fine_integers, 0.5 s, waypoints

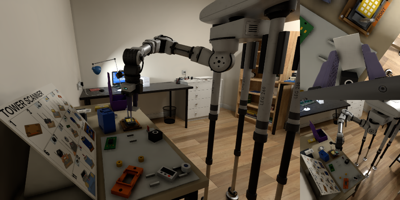R 696 -66 959, 0 -20 -98, -72 -69 14, 39. Base. Camera 862 607 1160, -34 -91 -24, -93 36 -3
69553,-6575,95911,27262,-11469,1194,3907,0,0,0

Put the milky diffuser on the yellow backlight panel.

68937,-14741,99683,23022,-19775,157,3433,-8,8,1
